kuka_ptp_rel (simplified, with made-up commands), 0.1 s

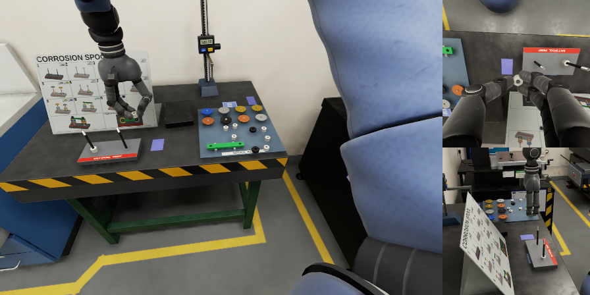R joints 125 15 -115 98 -71 31 97, 754 19 166, 0 0 -100, 29 96 0, 7, tips 0 -16 176, 15 15 178, -15 13 178. Torso joints 510. Base. Camera 132 -34 530, 67 -27 -69, -38 -93 0

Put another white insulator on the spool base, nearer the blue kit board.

PTP_REL {A1 -0.39, A2 -2.03, A3 0.21, A4 -1.74, A5 -0.34, A6 0.57, A7 -0.43}
GRIP(0.0)
